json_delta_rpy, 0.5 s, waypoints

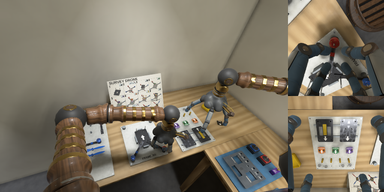R 475 -382 230, 0 0 -100, 71 71 0, 195, tips 0 -110 179, 109 0 179, 0 109 179, -109 0 179. L 455 -105 89, 1 1 -100, -99 -12 -1, 41, tips 0 30 179, 30 0 178, 0 -30 179, -30 0 179. Base. Camera 116 170 852, 68 -28 -68, -33 -94 6

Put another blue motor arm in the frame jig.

{"right": {"position": {"x": 0.1, "y": 0.6, "z": 0.1}, "rotation": {"roll": -0.1, "pitch": 0.0, "yaw": 0.0}, "thumb": {"thumb_x": 0.0, "thumb_y": 0.1, "thumb_z": 0.0}, "middle": {"middle_x": 0.0, "middle_y": -0.1, "middle_z": 0.0}, "ring": {"ring_x": 0.1, "ring_y": 0.0, "ring_z": 0.0}}, "left": {"position": {"x": 68.9, "y": 137.7, "z": 20.1}, "rotation": {"roll": -0.1, "pitch": 0.2, "yaw": 10.0}, "thumb": {"thumb_x": 0.0, "thumb_y": -0.1, "thumb_z": 0.0}, "index": {"index_x": 0.1, "index_y": 0.0, "index_z": 0.0}, "middle": {"middle_x": 0.0, "middle_y": -0.3, "middle_z": -0.8}, "ring": {"ring_x": 0.6, "ring_y": 0.0, "ring_z": 0.1}}, "base": {"forward": 0.1, "left": 0.2, "turn_left": 0.0}}
